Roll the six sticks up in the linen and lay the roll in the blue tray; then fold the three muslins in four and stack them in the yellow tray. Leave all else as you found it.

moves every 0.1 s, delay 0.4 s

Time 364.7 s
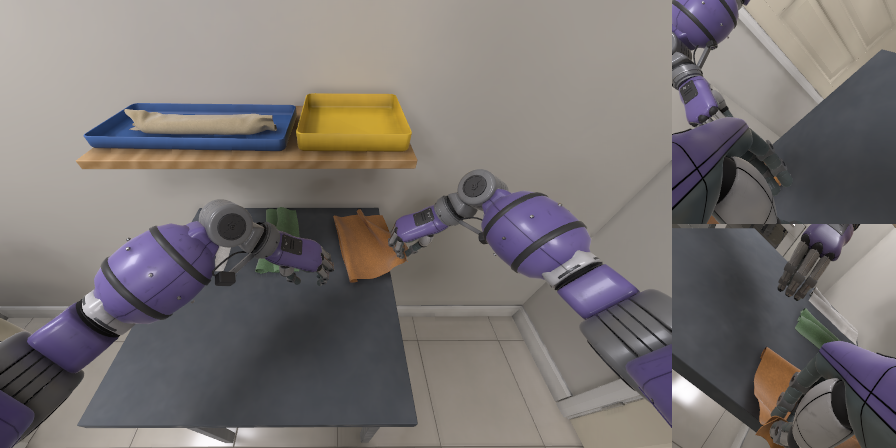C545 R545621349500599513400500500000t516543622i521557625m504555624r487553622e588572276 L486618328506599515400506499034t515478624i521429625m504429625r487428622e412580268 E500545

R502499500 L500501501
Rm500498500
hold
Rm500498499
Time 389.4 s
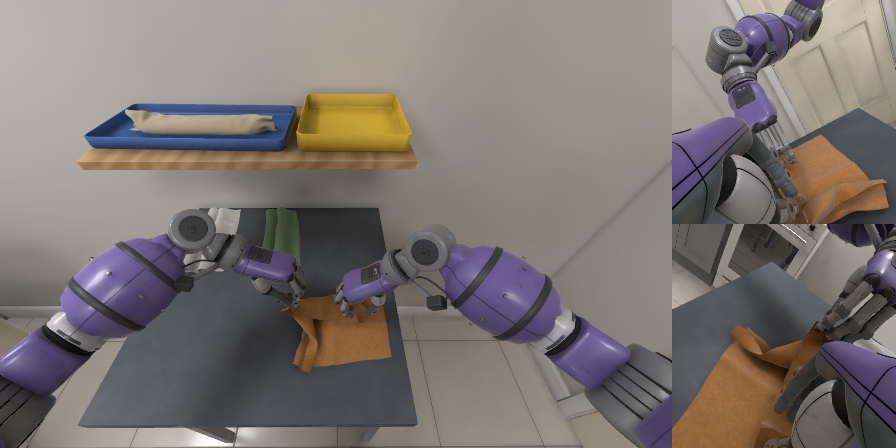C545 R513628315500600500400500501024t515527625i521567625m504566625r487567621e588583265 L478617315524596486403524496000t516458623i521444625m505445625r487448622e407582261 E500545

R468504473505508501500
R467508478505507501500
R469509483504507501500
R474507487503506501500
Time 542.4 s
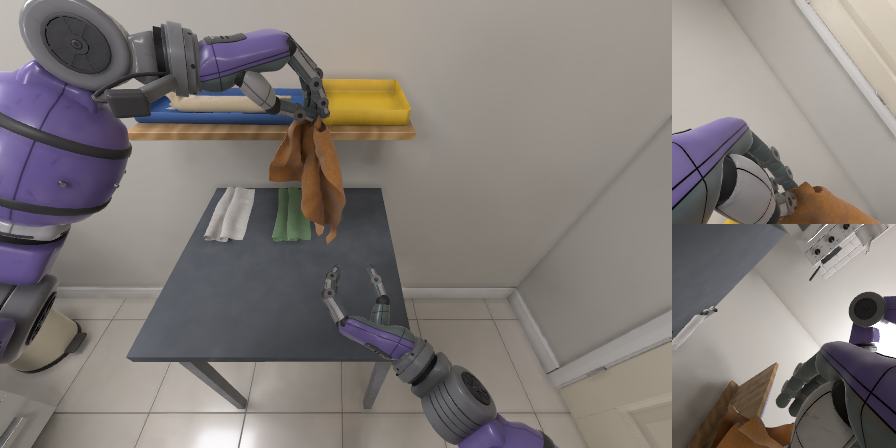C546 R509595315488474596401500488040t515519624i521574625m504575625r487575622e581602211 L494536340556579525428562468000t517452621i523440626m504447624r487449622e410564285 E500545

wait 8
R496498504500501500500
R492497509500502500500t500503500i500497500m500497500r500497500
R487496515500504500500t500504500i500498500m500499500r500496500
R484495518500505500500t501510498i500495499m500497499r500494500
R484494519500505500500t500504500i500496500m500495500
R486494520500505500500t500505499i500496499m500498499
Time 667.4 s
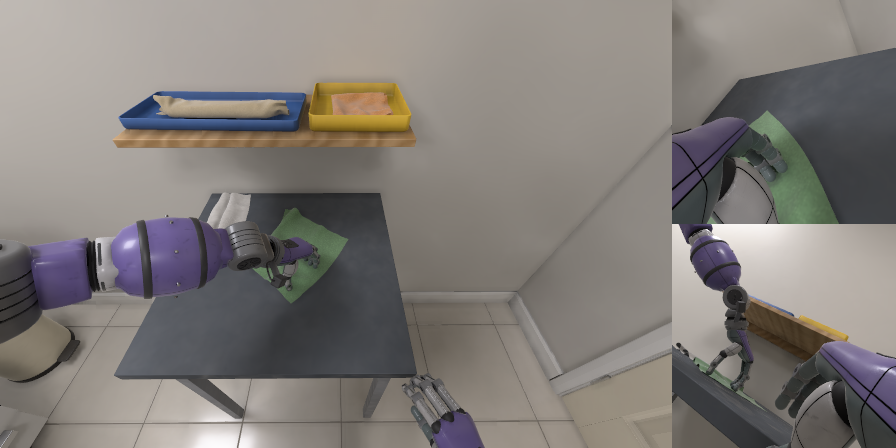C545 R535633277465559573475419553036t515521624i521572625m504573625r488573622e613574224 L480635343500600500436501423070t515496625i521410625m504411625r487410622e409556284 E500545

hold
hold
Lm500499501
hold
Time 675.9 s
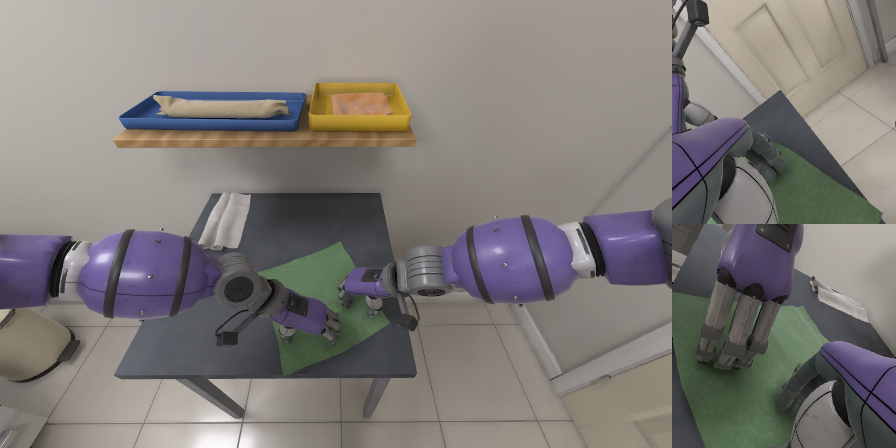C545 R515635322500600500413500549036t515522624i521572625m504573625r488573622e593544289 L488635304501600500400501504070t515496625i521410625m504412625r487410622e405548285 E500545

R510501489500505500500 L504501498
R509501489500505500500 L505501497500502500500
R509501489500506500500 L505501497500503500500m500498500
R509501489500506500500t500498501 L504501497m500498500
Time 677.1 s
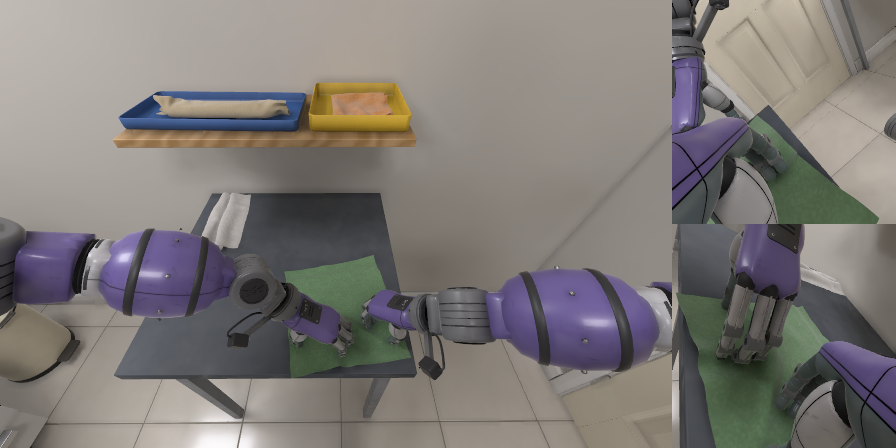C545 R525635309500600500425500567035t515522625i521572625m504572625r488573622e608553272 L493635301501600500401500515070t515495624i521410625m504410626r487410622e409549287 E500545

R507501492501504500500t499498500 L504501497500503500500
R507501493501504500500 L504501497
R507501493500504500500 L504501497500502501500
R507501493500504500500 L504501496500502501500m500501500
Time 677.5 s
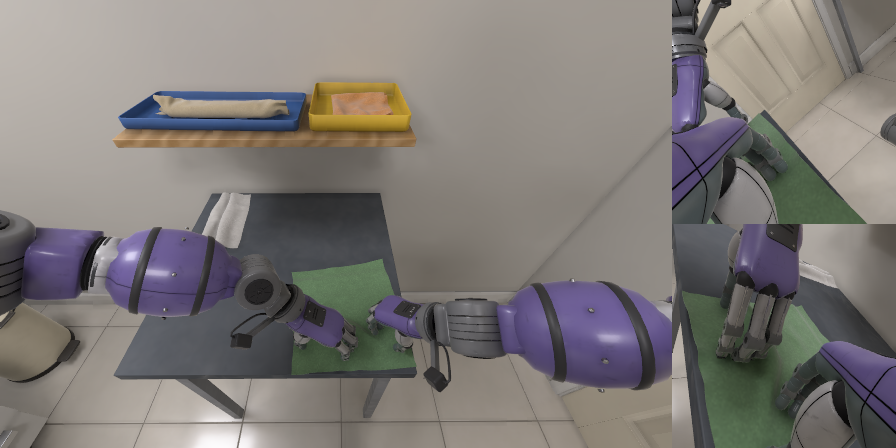C545 R528635305500600500430500572036t515521624i521572625m504572625r488573622e610554268 L495635299500600500402500518071t515496624i521410625m504410625r487410622e411549289 E500545

R506501494500504500500 L503501497500502500500m499502500
R504501496 L502501498500502500500
R502501498500501500500
Lm500502500
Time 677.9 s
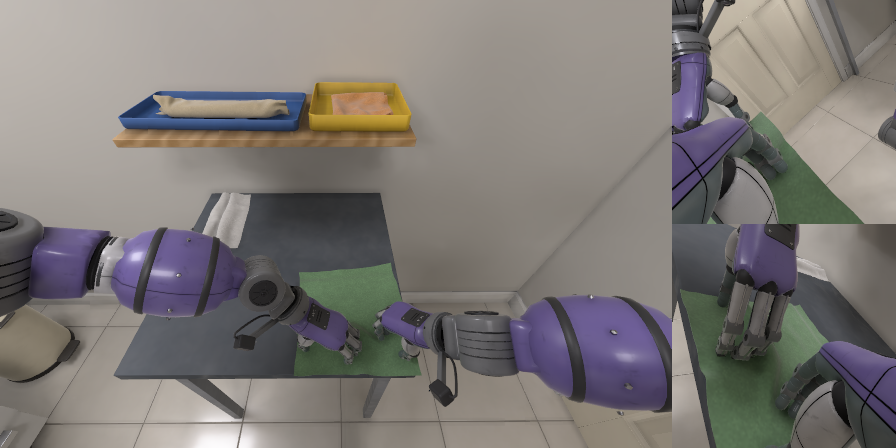C545 R531635302500600500435499576035t515522624i521572625m504572625r488573622e613554264 L497635298500600500402500521071t515496625i521410625m505409625r487410622e412549289 E500545

hold
Rt498497501 Lm501503500
hold
R501501499 L500501499
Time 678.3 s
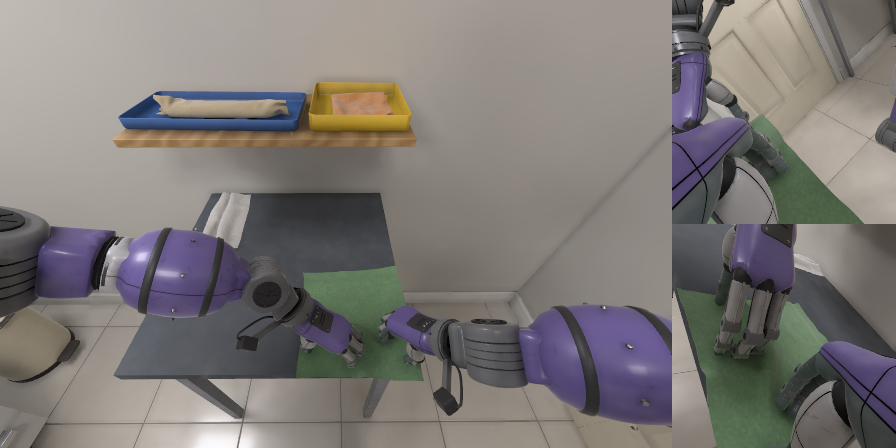C544 R532635300500600501438499578035t515522624i521572625m504572625r488573622e614555262 L498635297501600500403501524071t515496625i521410625m504409625r487410622e413549290 E500545

R502501498 L501501498t500500499
R503501497 L502501497m500502501
R504501497t499496500 L503501496
R504501497 L503501495
R504501497 L504501495
R504501497 L504501495t500500501
R504501497 L503501495
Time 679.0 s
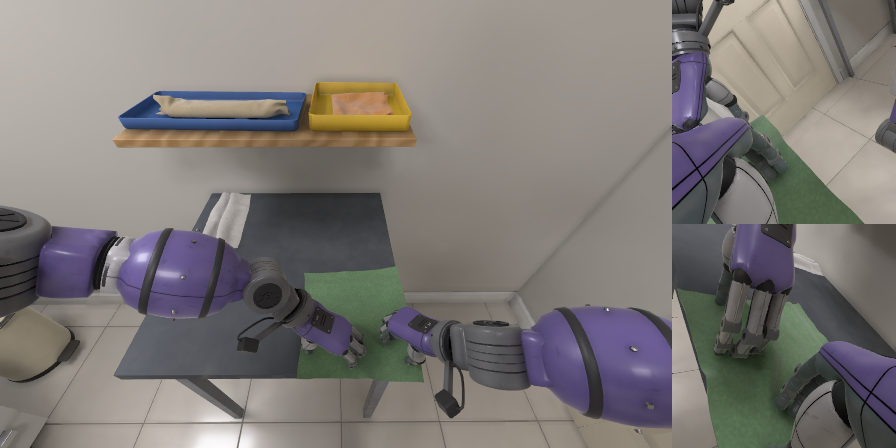C545 R533635299500600500438499578035t515522625i521572625m504572625r488573622e614554261 L498635296501600500403501524070t515496624i521410625m504411625r487410622e414549290 E500545

R503501497 L502501495m500501500
R502501497 L502501496
R501498498 L501499498
R501495500 L500495500
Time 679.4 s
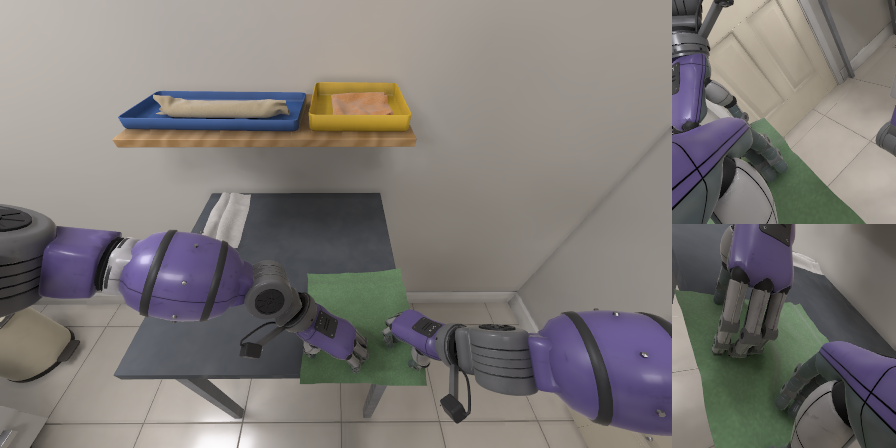C545 R535635298500600500438499578036t515521624i521572625m504572625r488573622e615554259 L500635294501600500403501524070t515496624i521410625m504411626r487410622e414549290 E500545

R500491501t499499500 L499491500m500500499
R500489500t500502500 L499488500500499500500m500499499
R501489498501501501500 L497489500500496499500
R502490497502502502500t501502500 L495491500500493498500t500499499i500503500m500502500r500502500e490492496
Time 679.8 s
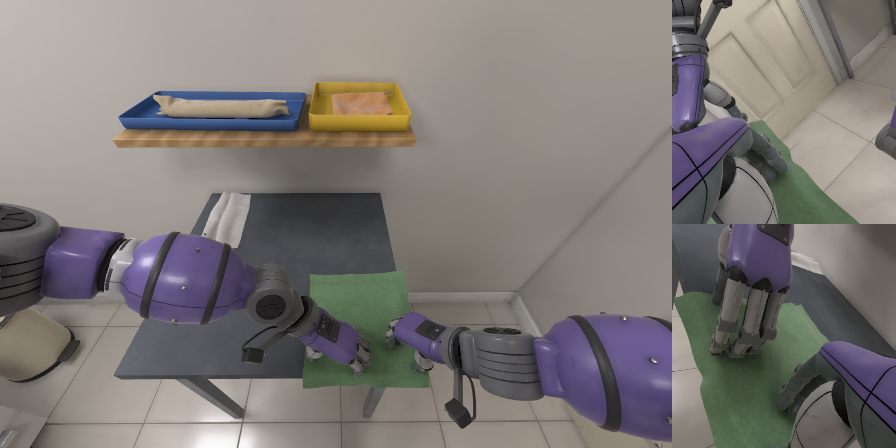C545 R536634297500600500438500578037t515520625i521572625m504572625r488573622e616553258 L501634293500600500403500524070t515496625i521410625m504411626r487410622e415549291 E500545

R504493495504503503500 L493494498501488497500t500499500i500502500m500501500r500503500
R505495494506504503500 L492496497501485496500t500492500i500506500m500503500r500505500
R506496492506504504500 L492497496501483496500t500495500i500504500m500503500
R506496492506504504500 L492497496501483496500t500494500i500503500m500502500r500504500
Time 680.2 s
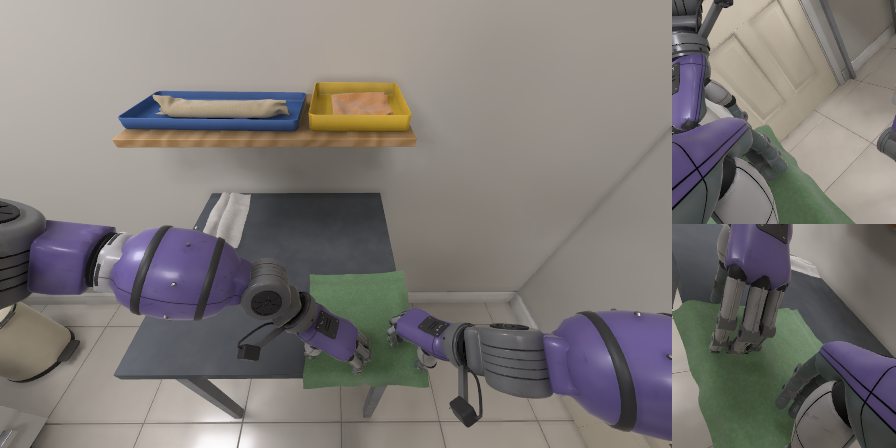C545 R536630297499600501438499579037t514520625i521572625m504572625r488573622e617551257 L500630293501600500402501521070t515496625i521410625m504411625r487410622e413547290 E500545

R507496492506504504500 L491497497501482495500t500499500i500502500m500502500r500502500
R506496492506504504500 L491497497502482495500t500498500i500502500m500501500r500504500
R506496493506504504500 L491497497502482495500t501491499i500506500m500503500
R506497493506504504500 L491497497502482496500t500496500i500505500m500504500r500504500
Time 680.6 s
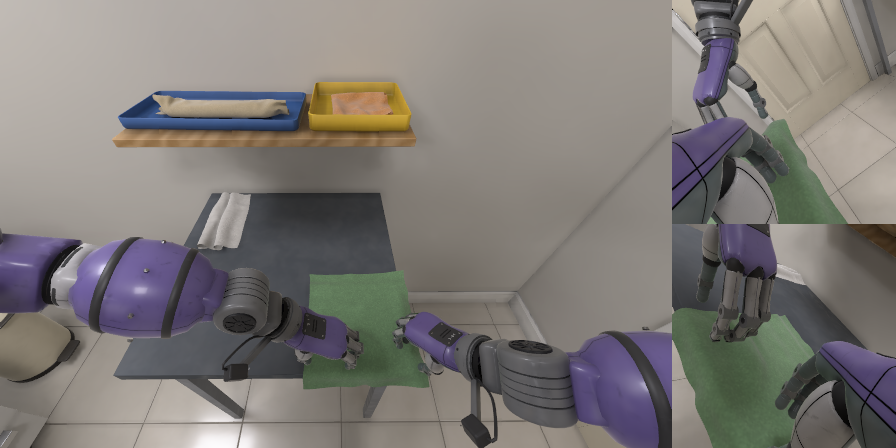C545 R537628295495600508443490581036t515521625i521572625m504572625r488573622e620551251 L497628292506600502400505502061t515490624i521416625m504414625r488415622e405548284 E500545

R507497492506504504500 L491497497501482496500t500498500m500505500
R506497492506504504500 L491497497502482496500t500499500i500503500m500505500r500504500
R506499491507503504500 L491498497502483495500t500498500m500505500
R505502490508503504500 L491498496502483495500t500497500m500501500r500505500
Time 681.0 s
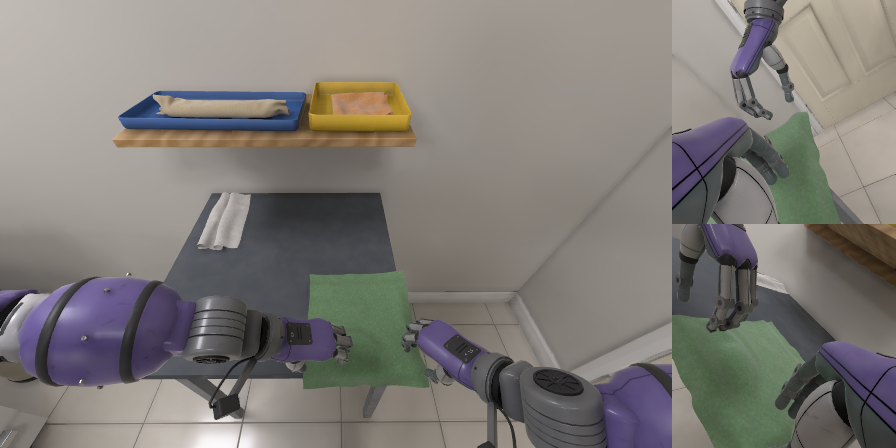C545 R540626292490598517448480583036t515521625i521572625m504572625r488573622e623550244 L494627291511599506404512477054t515486624i521419625m504416625r488419622e396557271 E500545

R504505488510502505500 L492498496502482496500t500490499i500506500m500502500
R504508488511502506500 L492498496502483496500t500497500i500504500m500504500
R504510486511501506500 L493499495503484494500t500496500i500503500m500503500
R503510486512501506500 L494502493506486494500t501488498i500507499m500505500
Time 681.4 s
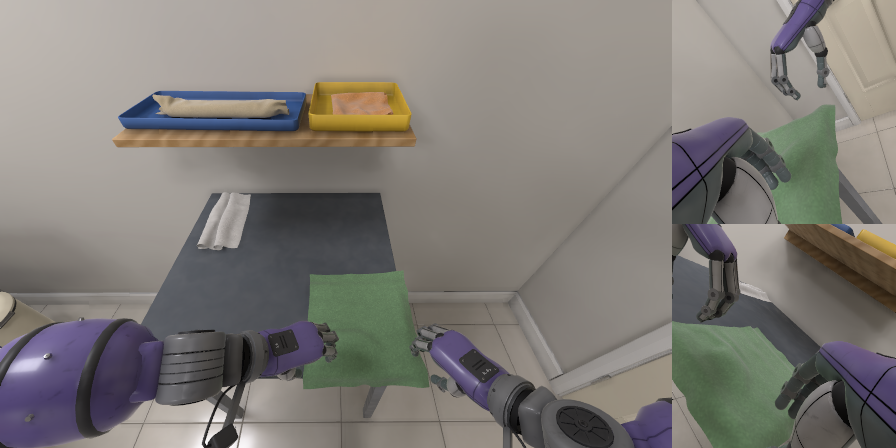C545 R542624289485595527454469583036t515521625i521572625m504572625r488573622e624549238 L490625290515598511414519453045t515483624i521424625m504423625r488423622e391563258 E500545

R503509487512501506500e495513500 L497506490509488493500t500501500i500501500m500500501
R503510487512501506500 L498508487511489492500i500498500m500501500e502514466
R503510487512501505500m500501500 L498510486512490492500t499508501
R503510486511502505500 L499510486513491492500
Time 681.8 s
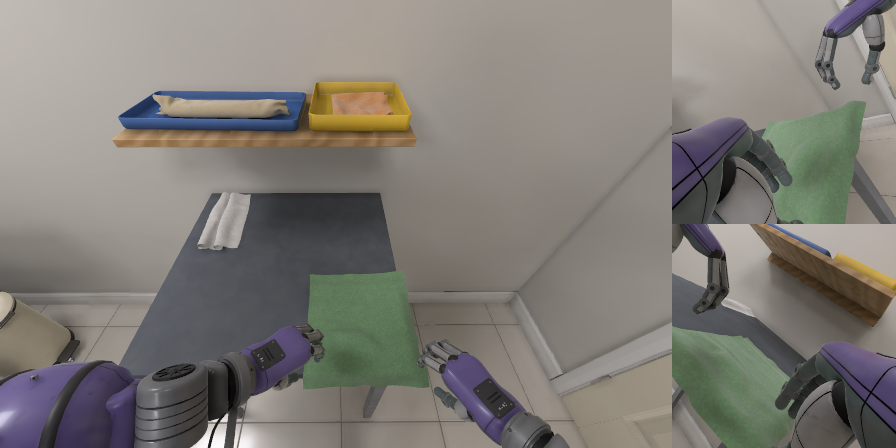C545 R544627284479589541460454579036t515521625i521572625m504572625r488573622e624551234 L487624288519597518429526434035t515477624i521428625m504426625r488427622e388568247 E500545

R503509488511501505500 L499510486513491492500
R502510490510501505500 L500510486513491492500
R501510493509501504500 L500510487513491492500
R501510495508500504500 L499510486512491492500
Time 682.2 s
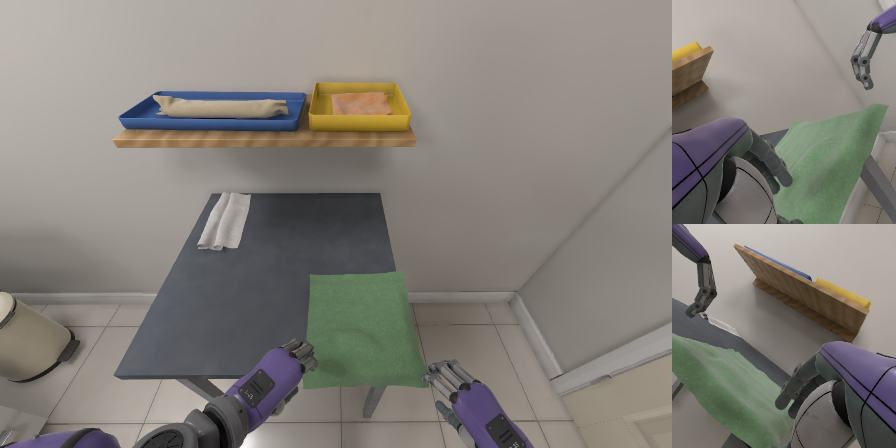C545 R545630280473580554465440571036t515521625i521572625m504572625r488573622e622558234 L486627285524592532443540428033t515477624i521429625m504428625r488427622e389574233 E500545

R501509496508500504500 L499509488511492493500
R500509495507500504500 L500509490511494494500
R500507496506500503500 L500509493510497495500
R500505498504500502500 L500509494509499496500
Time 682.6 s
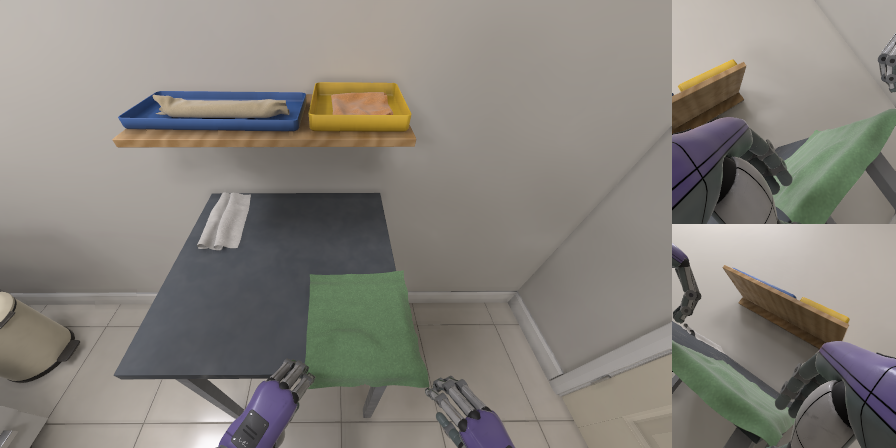C545 R546634275469567567471426561037t515521625i521572625m504573625r488573622e618565233 L485631279529579553460561431036t515479624i521428625m504428625r488427622e393580220 E500545

R500503499 L500509496508500496500
L500509496507501496500
L500507496506500497500
L500505497504500498500
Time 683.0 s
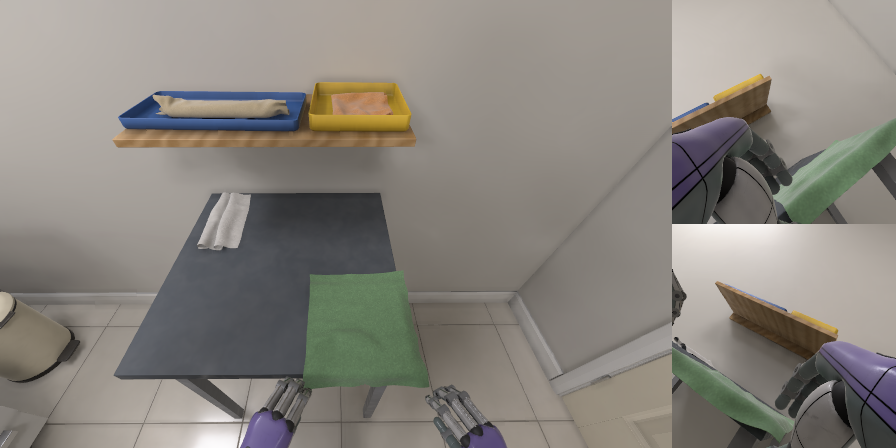C545 R546637274465558574475418552037t515521625i521572625m504573625r488573622e614572233 L485634275531567567472574439036t515479624i521428625m504428625r488427622e399584215 E500545

hold
L500501500501500500500
hold
hold
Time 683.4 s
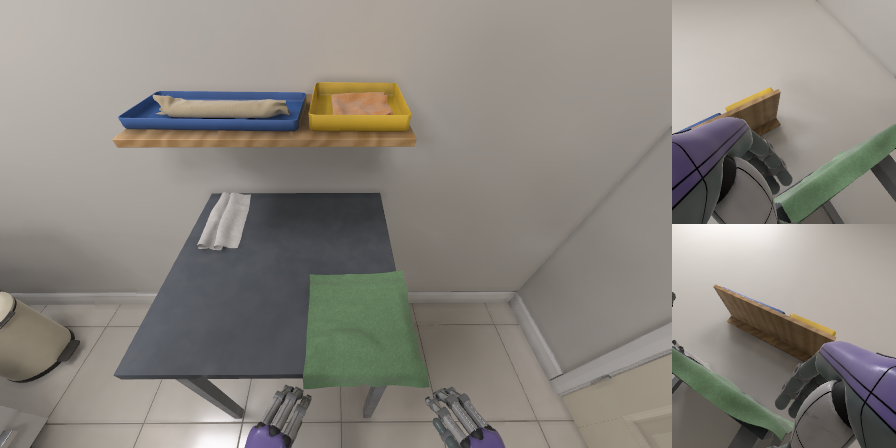C545 R546638273464556575476417551037t515521625i521572625m504573625r488573622e614573233 L485637273534558574476582447036t515479624i521428625m504428625r488427622e402587215 E500545

R500500500501500500500
hold
R499500501 L500501501
R499500504 L501502504
R498501507t500498500i500503500m500502500r500502500 L502502507t500503500i500497500m500497500r500498500
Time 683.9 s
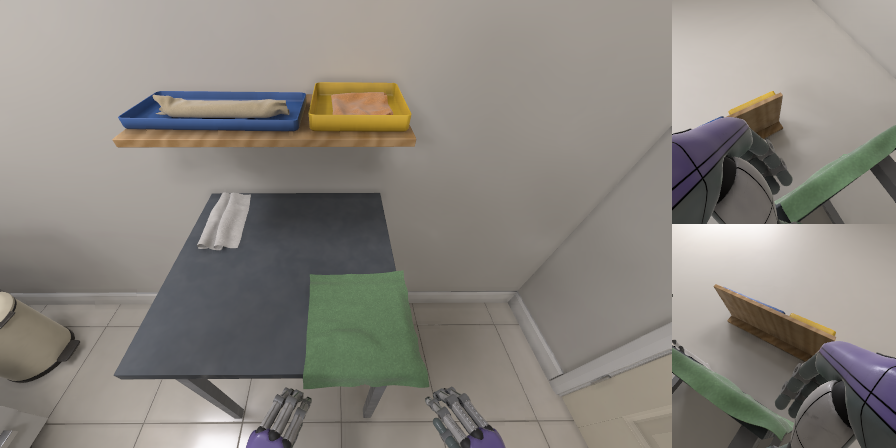C545 R546638273464556575476417551037t515521625i521572625m504573625r488573622e614573233 L485638273535556575477583449036t515479624i521428625m504428625r488427622e403588215 E500545

R497502509 L503503509
R496502511t500496500i500505500m500504500r500504500 L504504511t500504500i500496500m500495500r500496500
R496502511 L504504511i500497500
R496502511 L504503511m500498500
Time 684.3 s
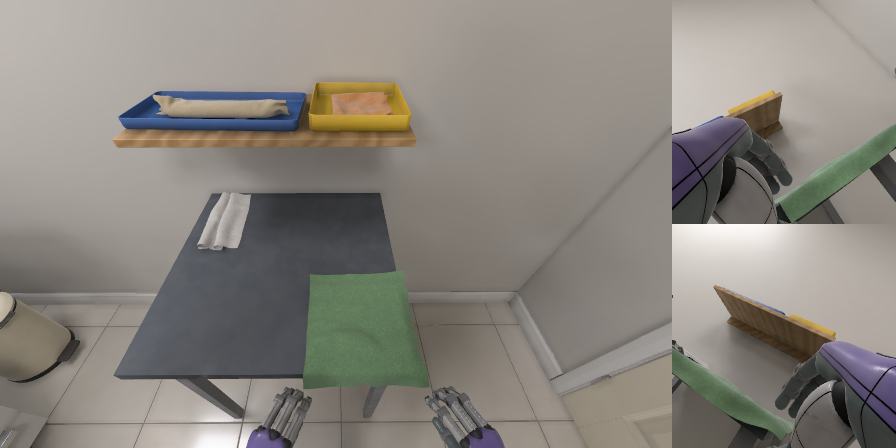C545 R546638274464556575476417550037t515521625i521572625m504573625r488573622e613573233 L485638273535556575477583449036t515479624i521428625m504428625r488427622e403588215 E500545

R496501511 L504502511
R496501511 L504502511
R497500511 L503501511
R497500511 L503500511
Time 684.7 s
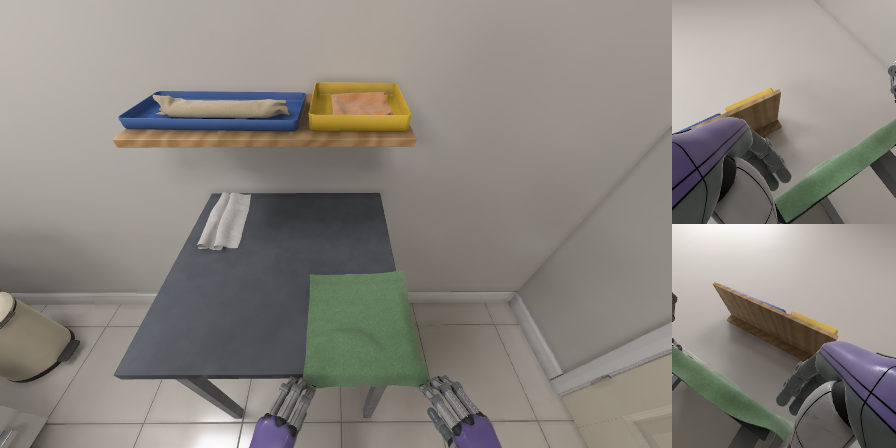C545 R544639278464556575476417550044t515517625i522577625m504577625r487577622e613574235 L487640278535556575477583449044t515483624i521424625m504423625r488423622e405590217 E500545

R497500511 L503499511
R496500510 L504500511
R496500510 L504500511
R497499509 L503500509
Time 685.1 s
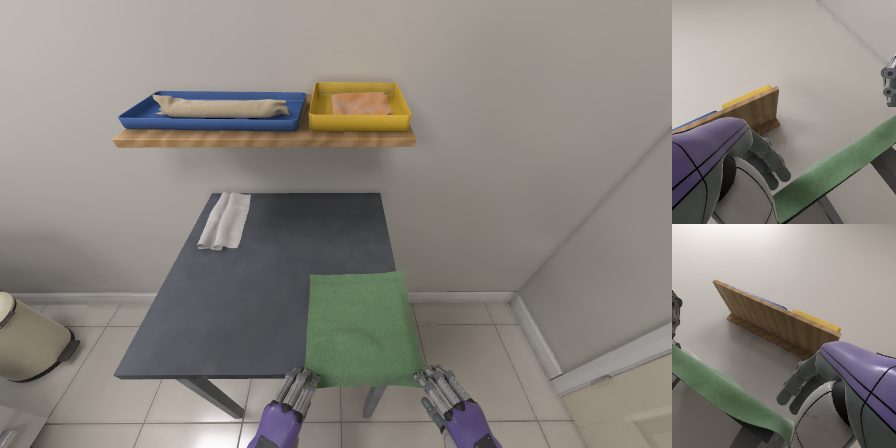C545 R543639283464556575476417550046t515517625i522578625m504577625r487577622e612575236 L489641282535556575477583449046t515483624i521423625m504423625r488423622e406592219 E500545

R498498507 L502499507
R499497504 L501497504
R499496501 L501495500
R500495499t500503500r500498500 L500495498t500498500r500502500
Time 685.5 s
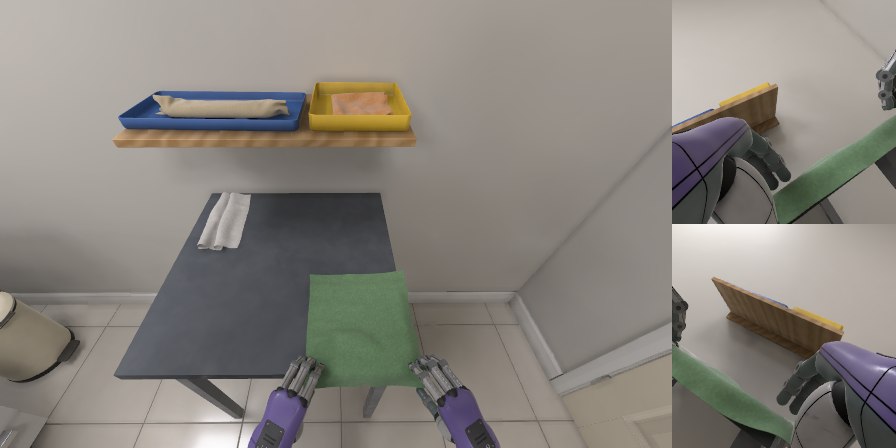C545 R541639287464556575476417550046t515517625i522578625m504577625r487577622e611576238 L490640287535556575477583449046t515483624i521423625m504423625r488423622e408593221 E500545

R500496498t501508499i499497500m500498500 L500496498t501493500i500503500m500502500r500505500
R501497497t500503500i499498500r500498500 L499496497t500498500i500502500r500503500
R501498497m500499500r500497500 L499497497i500501500m500500501r500503500
R501499496t500505499i500497500m500498500r500495500 L499497497t500494499i500503500m500502500r500503500
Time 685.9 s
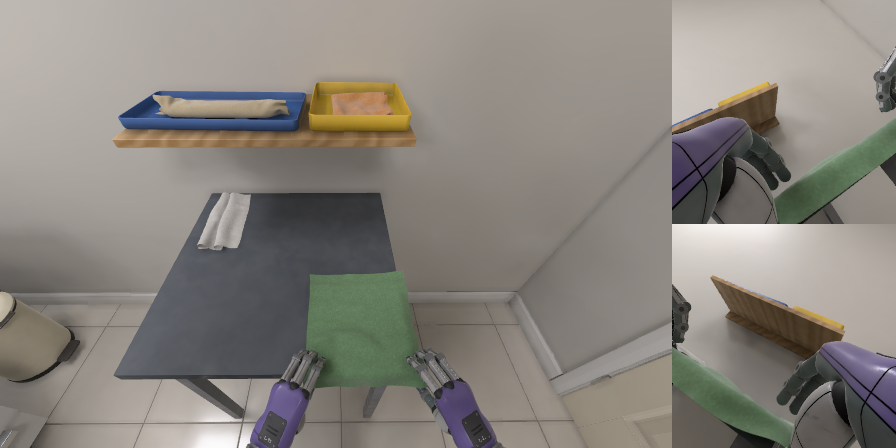C545 R541638289464556575476417550046t515517625i522578625m504577625r487577622e611575238 L491639289535556575477583449046t515483624i521423625m504423625r488423622e408593222 E500545

R500499496t500501500i500498500r500498500 L500497497t500499500i500501500
R500499497t500504500i500496500m500495500r500496500 L499497496t500497500i500504500m500506499r500504500
R501499498i500496500m500495500 L499497497t500498501i500504500m500505500
R501500498t500503500i500496500m500495500r500495500 L500498498i500504500m500504500r500504500
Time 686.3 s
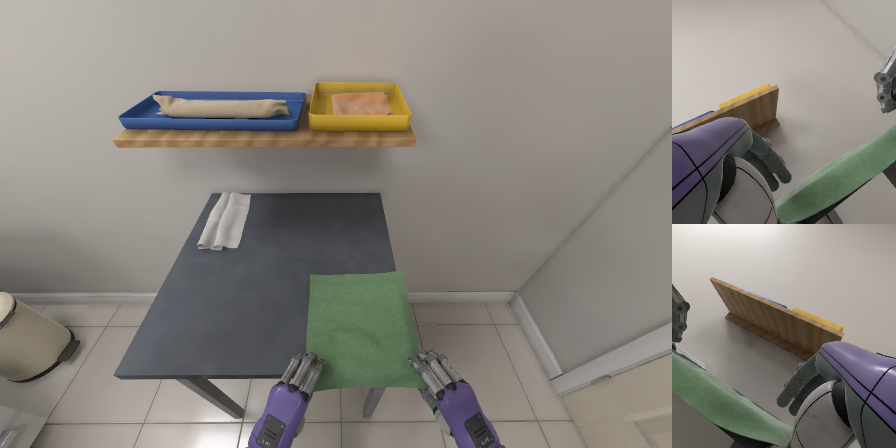C545 R541637288464556575476417550040t515521624i521576625m504575625r488575622e612574238 L491638288535556575477583449041t515480624i521425625m504424625r488426622e407592221 E500545

R501499498t500503500i500496500m500495500 L500499498t500497500i500504500m500504500
Rt500504500i500496500m500495500r500495500 Lt500495500i500504500m500505500r500504500
R501499499t500504500i500496500m500496500 L499499499i500504500
Rt500501500i501500500m500499500r500497500 Li500504500m500504500
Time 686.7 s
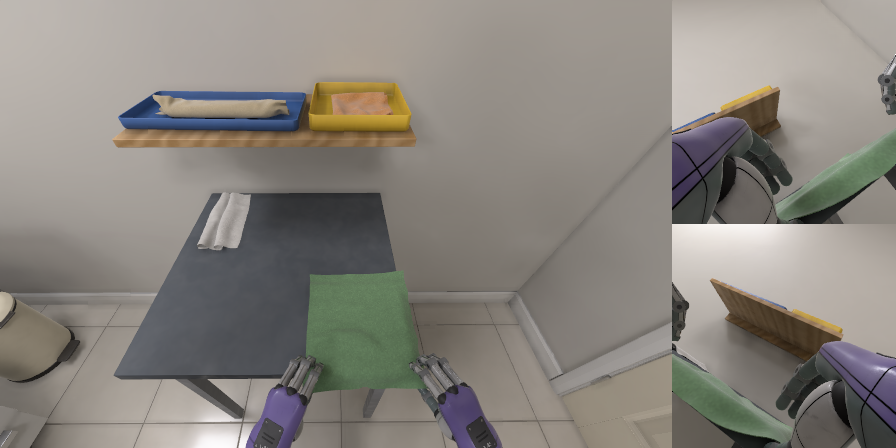C545 R541636287464556575476417550031t515525624i521571625m504571625r488570622e612574237 L490636287535556575477583449032t515476624i521429625m504429625r488431622e406591220 E500545

R500500499t500507498i500496499m500498499r500496500 Lt500495499m500501500r500504500
R500500499t500501500i500498500m500498500r500498500 L500500499t500499500i500501500m500501500r500502500
Rt500502500i500496500m500497500 Lt500498499i500501500r500504500
Rt500498501i500501501m500501501r500499500 L499500499t500490497i500506498m500503499
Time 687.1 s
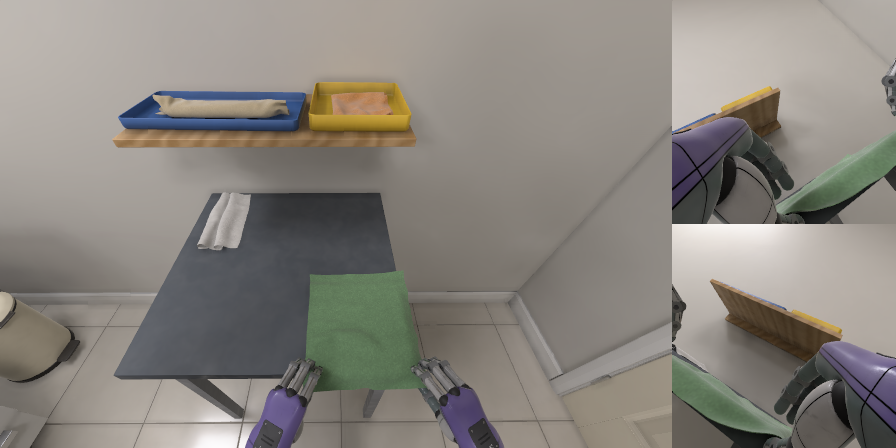C545 R541636286464556575476417550022t515529624i521566625m504565625r488564622e613573237 L490636286535556575477583449022t515471625i521434625m504434625r488435622e406591220 E500545

Rt501508498i500496499m500498499r500497500 Lt499500500i501500500m500500501r500501500
Rt500501500i500498500m500499500r500501500 L500500500t500494498i500503499m500502499r500501499
Rt500504499i500497499r500497500 Lt501488496i500507498m500504498
Rt500509497i500494498m500497499 Lt500503501i500498501m500501500r500499500
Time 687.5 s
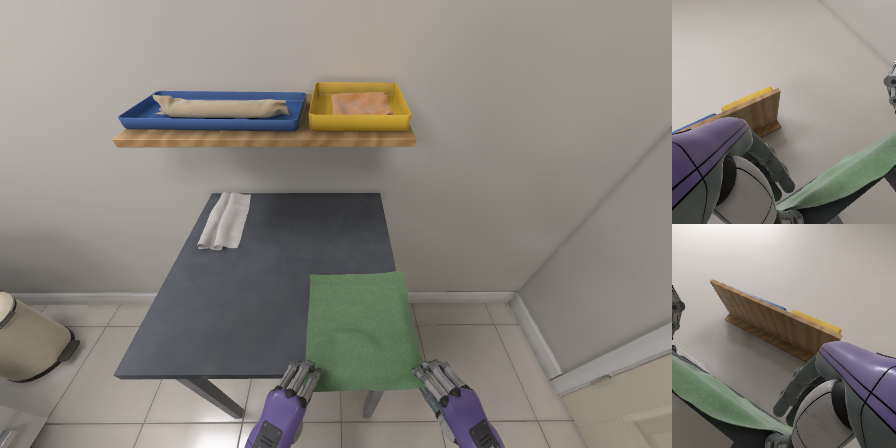C545 R541636286464556575476417550016t515532624i521563625m504563625r488562622e613573237 L490636286535556575477583449018t516469624i521436625m504436625r488438622e406591220 E500545

Rt500499500i500500501m500499500r500499500 Lt500500501i500499500m500501500r500501500
Rt500502500i500499500m500499500r500498500 Lt499510504i500496502m500499502r500498500
Rt499492502i500503501m500502501r500501500 Lt500503501m500499501r500502500
R501500499t500503499i500498499m500498499r500498500 Lt501494498i500504499m500502499r500503500
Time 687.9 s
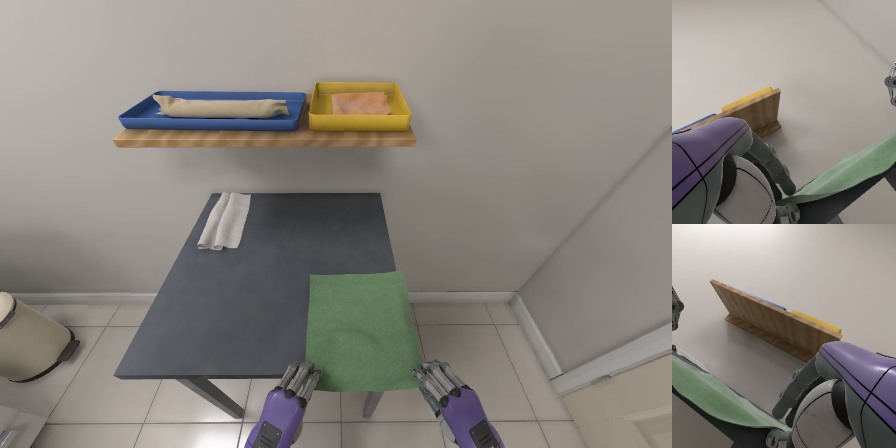C545 R541636286464556575476417550011t516535623i521561625m504562625r488561622e613573237 L490636286535556575477583449009t515463622i521440624m504438625r488440621e405591220 E500545

R501501499t500498502i500500501m500498501r500500499 L499501500t500498500i500504500m500504500r500502500
Rt500501500i500500501m500499500r500498500 L499501499t500498500i500502500m500501500r500502500
Rt501508497i500495498m500498499r500498500 Lt500493498i500504499m500502500r500502500
Rt500501500i500499500m500499500r500499500 Lt500501500i500501500m500501500r500501500
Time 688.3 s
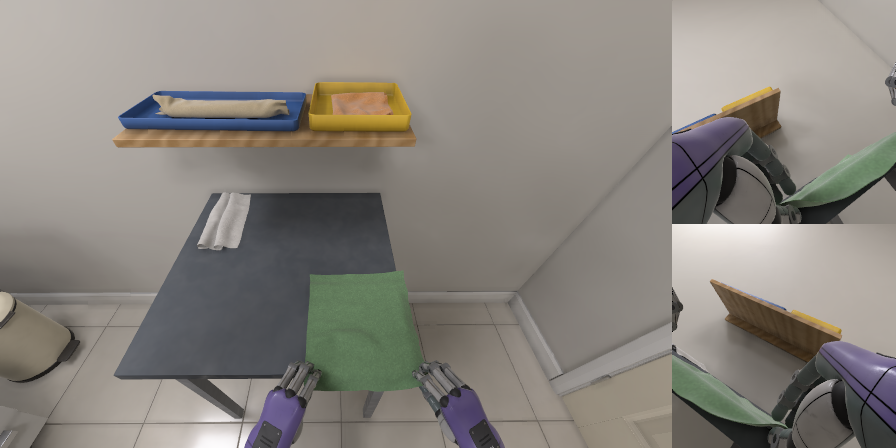C545 R541636286464556575476417550007t515537623i521559625m504560625r488558622e613573237 L490636286535556575477583449012t515465624i521438625m504438625r488440621e405591220 E500545

Rt500505499i500496499m500498500r500497500 Lt500496499i500503499m500503499r500503500
Rt501511497i500494498m500496499 Lt501490496i499507497m500504498
R501501499t502518493i499490496m500494498 L499501500t502483493i499510496m500506498
Ri499490496m500495498r500499500 Lr500501500
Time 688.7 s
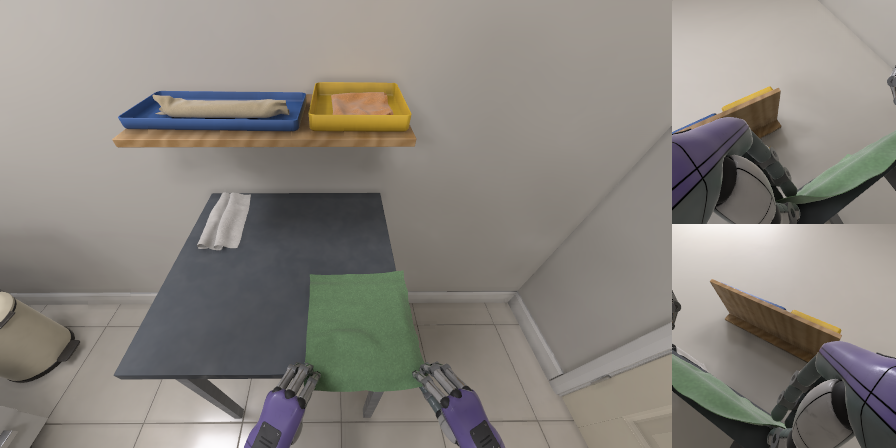C545 R542636286464556575476417550007t515537624i521559625m504559625r488557622e613573237 L490636285535556575477583449005t515462623i521442625m504441625r488443621e405591220 E500545

Rt502516493i499489496r500498500 Lr500501500
Rm501496498 Lt502486494i500510497
Li499511496r500501500
Ri499488495 Lt502486494i499511496m501503499r500501500
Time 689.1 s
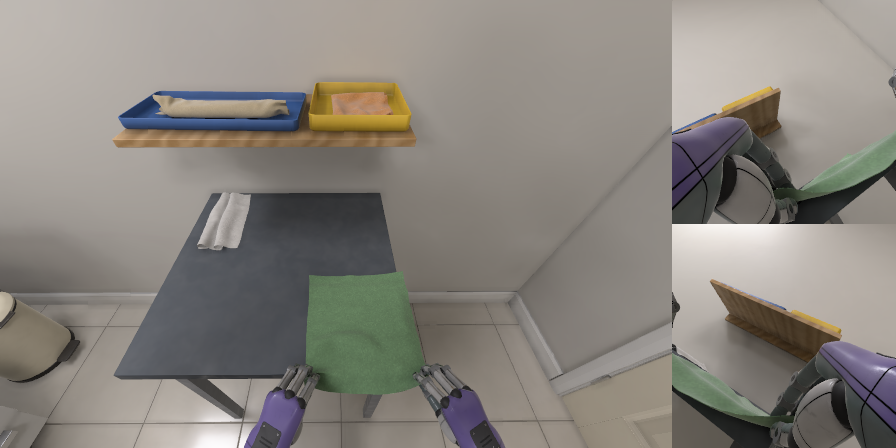C545 R542636286464556575476417550000t516543622i521556624m504555624r487554622e613573237 L490636285535556575477583449000t516457622i521445624m504444624r488446622e405591220 E500545

Lt502485494r500502500
hold
Lm500504498
Li499512495
Lt502485493
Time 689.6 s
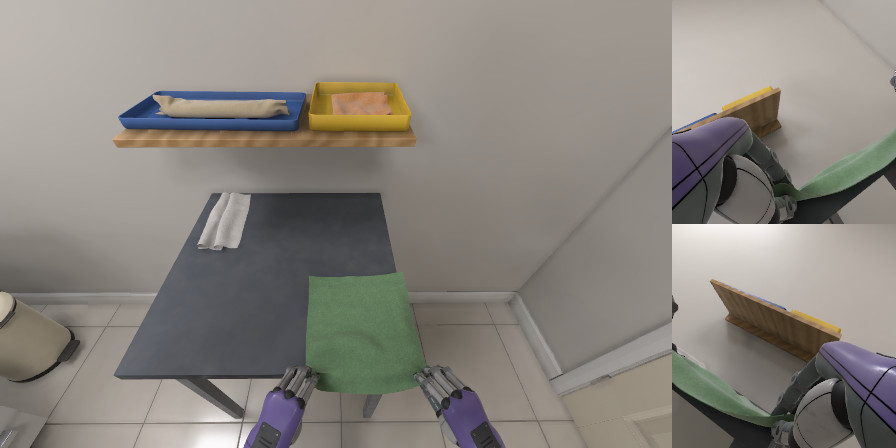C545 R542636286464556575476417550000t515544622i521556625m505554624r488552622e613573237 L489636285535556575477583449000t515455622i521445625m504446624r488447622e405591220 E500545

hold
hold
hold
hold
hold
hold
hold
hold
hold
hold
hold
hold
hold
hold
hold
hold
hold
Ri500488496
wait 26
R500498501499500499500 L500498500499501501500
R500496502498499499500 L500496501498501501500
R501494503497498499500 L499494502497501501500
R501492503496498498500 L499492503496502501500
R501490505495498499500 L499491505495503501500
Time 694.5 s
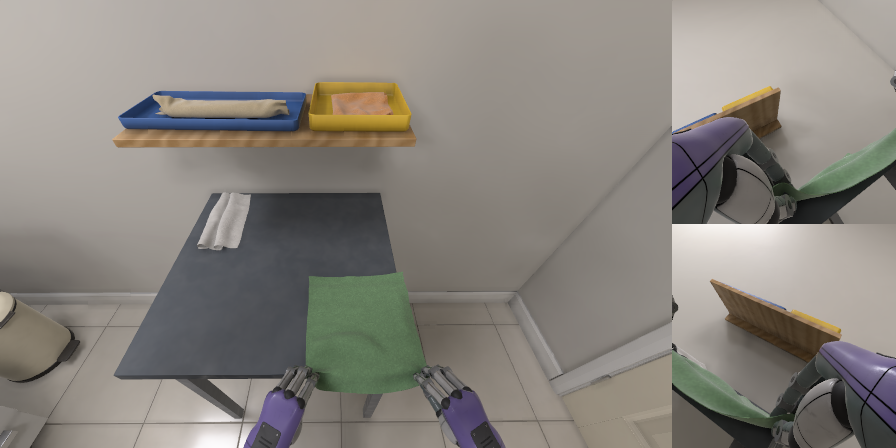C545 R542636286464556575476417550000t515544622i521556625m505554624r488552622e613573237 L490636285535556575477583449000t515455622i520444625m504446624r488449622e405591220 E500545

R501489506494498501500 L499489507494502500500
R501488507493498503500 L499488507493502497500
R501487509492498504500 L499487508492502496500
R501487510492498504500 L499487509492502495500
